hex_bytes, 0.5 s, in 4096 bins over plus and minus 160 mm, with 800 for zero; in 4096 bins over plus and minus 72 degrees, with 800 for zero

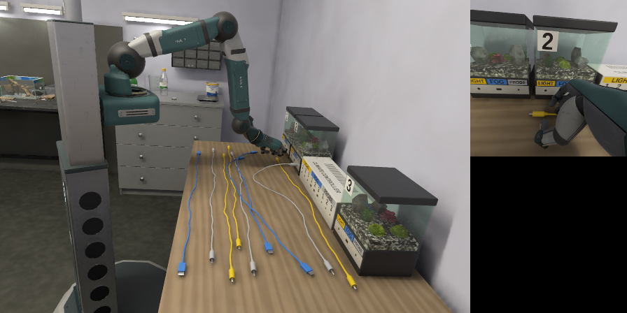R 204 455 1263, 23 79 57, 95 -5 -30, 20, tips 16 23 106, 17 70 108, 6 44 74. Base. Camera 491, 3 35 94, 100 -8 0

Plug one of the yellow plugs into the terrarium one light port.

7FA8178197D682C7E7D8B8098127F68087C07E68008007F2800800800
